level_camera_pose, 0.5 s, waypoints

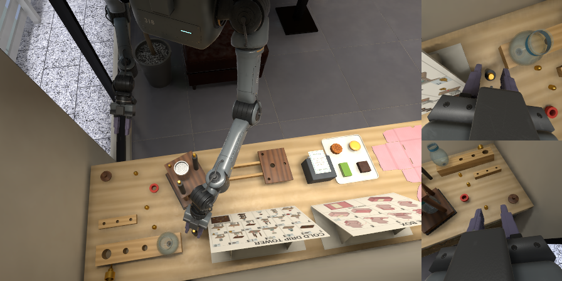R -388 938 485, -12 59 -80, -99 -9 9, 36. L -64 1018 80, -19 87 -46, -93 0 37, 40. Base. Camera 1164, 0 90 43, 100 0 0
R403734371488559420401491509036 L484754270481587454407500537040 B500500500

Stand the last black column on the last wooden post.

L484764270481587453407500537010
